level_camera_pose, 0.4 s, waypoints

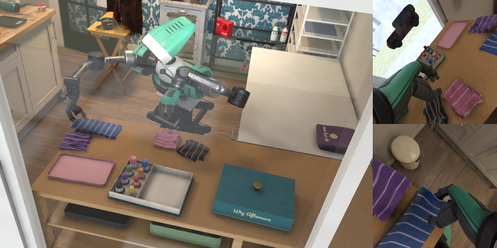R -485 1160 1574, 58 81 -12, -79 59 17, 40, tips 15 18 124, 23 73 125, 6 74 125, -10 40 66, -21 39 60. L -32 1004 1443, 0 100 1, 54 -1 84, 24, tips 15 -27 124, 24 -66 125, 6 -66 125, -10 -40 66, -22 -39 59. Base. Camera 1993, 4 59 81, 100 -7 0
R379790644558581488421559517040t500500500i500500500m500500500r500500500l500500500 L492751611500600501554499584024t500500500i500500500m500500500r500500500l500500500 B500500500

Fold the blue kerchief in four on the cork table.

R378791644555583488419556517028t500506500i500493500m500493500 Lm500499500l500500499
